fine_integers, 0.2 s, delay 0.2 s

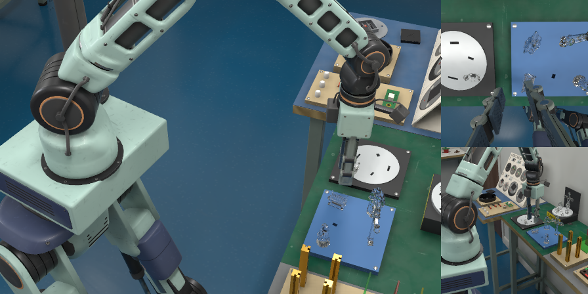R 412 330 94, 0 0 -100, 45 -89 0, 34. Base. Camera 731 -580 1034, -41 60 -69, 83 55 -2
41236,33008,9367,30560,7196,63,3426,0,0,0

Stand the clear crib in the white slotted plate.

41590,30739,9100,31317,2358,74,3427,1,0,0
